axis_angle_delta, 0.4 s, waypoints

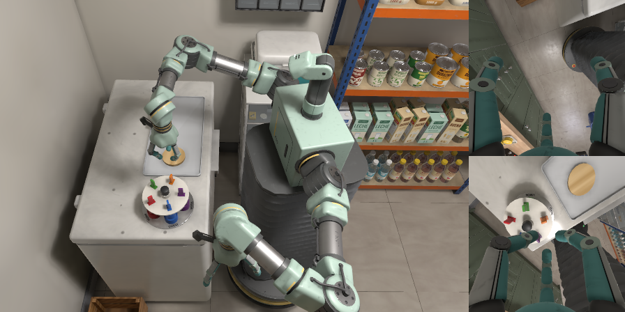R 492 -82 257, 2 -5 -100, -98 -22 -1, 33, tips 0 -25 146, 21 12 147, -21 12 147. L 359 362 289, 0 0 -100, 0 -100 0, 142, tips 0 82 147, 71 -41 147, -71 -41 147. Base. Camera 455 731 1275, -15 -59 -79, -98 21 3

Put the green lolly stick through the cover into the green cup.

done
